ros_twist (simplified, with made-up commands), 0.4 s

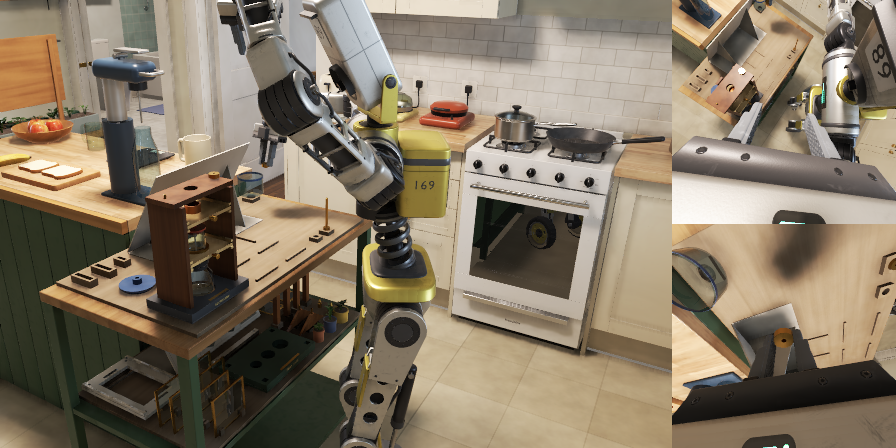R 363 -595 203, 16 21 -97, -81 58 -1, 25. L 284 120 656, -7 -57 -82, -99 13 0, 60. Base. Camera 130 1378 804, 0 -92 -38, -100 0 1

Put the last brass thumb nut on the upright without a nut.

right_twist: {linear: {x: -0.005, y: 0.113, z: 0.198}, angular: {x: -0.01, y: 0.02, z: 0.03}}
right_gripper: {position: 0.015}
left_twist: {linear: {x: 0.000, y: 0.000, z: 0.000}, angular: {x: 0.00, y: 0.00, z: 0.00}}
left_gripper: {position: 0.060}
cmd_vel: {linear: {x: 0.000, y: 0.000}, angular: {z: 0.000}}
